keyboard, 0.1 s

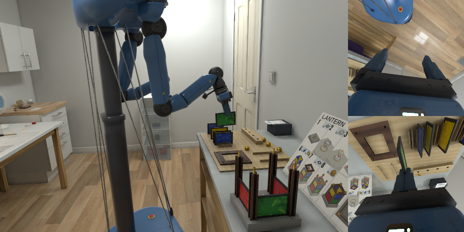R 276 301 1216, 30 95 2, -7 0 100, 5. L -73 364 1611, 0 100 0, -36 0 93, 94. Base. Camera 512, -1 24 97, 100 5 0

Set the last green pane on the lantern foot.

R> d2 s24 l1 x5
